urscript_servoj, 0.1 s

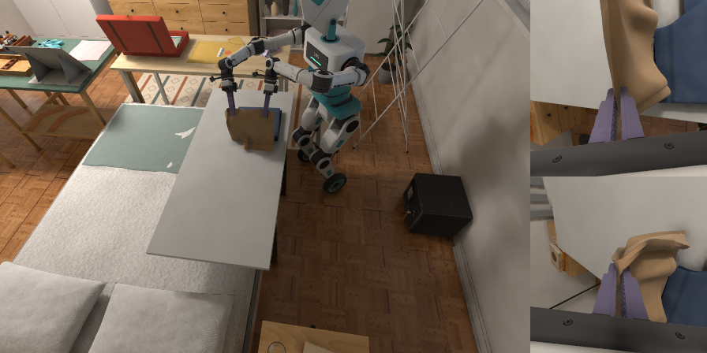R joints 84 18 -71 54 -76 65 63, 664 -1 994, 22 67 -71, -46 -57 -68, 7. L joints 110 16 -101 96 -97 95 44, 519 97 997, 37 29 -88, -46 -77 -44, 7. Torso joints 335. Base. Camera 1036 1185 2039, -25 -55 -80, -89 46 -4
servoj([1.4596, 0.3157, -1.2388, 0.9366, -1.3335, 1.1416, 1.0937]) # right
rq_move(241) # right
servoj([1.9125, 0.2808, -1.7681, 1.6726, -1.6933, 1.6541, 0.7679]) # left
rq_move(242) # left
set_torso([0.335])
set_base([0.000, 0.000, 0.0000])

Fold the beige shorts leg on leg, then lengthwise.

servoj([1.4275, 0.3736, -1.2383, 1.0209, -1.3404, 1.1093, 1.1149]) # right
rq_move(244) # right
servoj([1.9020, 0.2466, -1.7801, 1.6877, -1.7101, 1.6571, 0.8176]) # left
rq_move(244) # left
set_base([0.000, 0.000, 0.0001])
